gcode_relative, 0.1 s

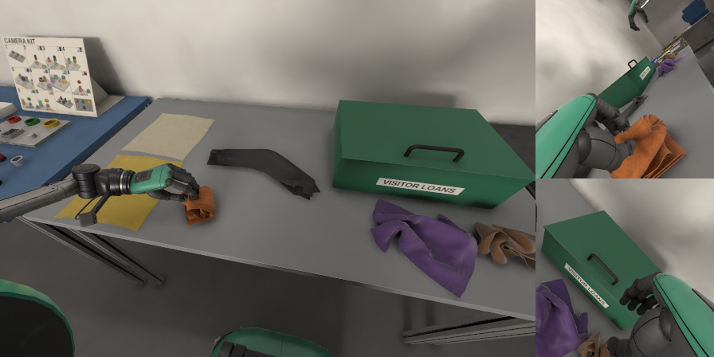R 427 -374 283, 0 0 -100, 98 21 0, 47, tips 15 16 124, 21 78 125, 4 78 125, -13 78 122, -27 80 109. L 418 293 49, 22 -57 -79, -27 74 -61, 3, tips 17 -42 123, 21 -60 126, 4 -60 125, -13 -54 122, -27 -56 110. Base. Head 12 40. Camera 144 17 478, 65 15 -74, 20 -98 -3

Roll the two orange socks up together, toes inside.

T1 G91 G1 X0.0 Y0.0 Z0.0 A0.0 B0.0 C0.0 S46.8
T2 G91 G1 X-1.4 Y2.7 Z0.5 A0.3 B0.0 C0.0 S0.0
